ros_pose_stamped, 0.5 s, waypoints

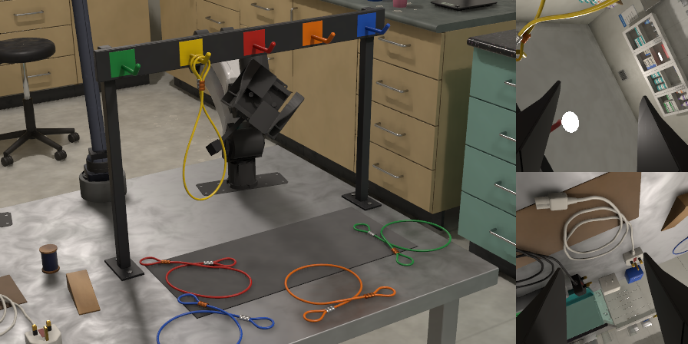R 320 -317 119, 49 31 -81, -19 95 25, 75. L 331 233 250, 91 -24 32, 40 70 -59, 75. Camera 1703 -223 744, -87 30 -38, 33 94 -2
right_pose: {position: {x: 0.3199, y: -0.3174, z: 0.1195}, orientation: {x: -0.060, y: 0.950, z: 0.148, w: 0.269}}
right_gripper: {position: 0.0750}
left_pose: {position: {x: 0.3313, y: 0.2335, z: 0.2504}, orientation: {x: -0.121, y: 0.569, z: -0.369, w: 0.725}}
left_gripper: {position: 0.0750}

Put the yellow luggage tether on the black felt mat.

left_pose: {position: {x: 0.3544, y: 0.1611, z: 0.2592}, orientation: {x: 0.157, y: 0.511, z: -0.335, w: 0.776}}
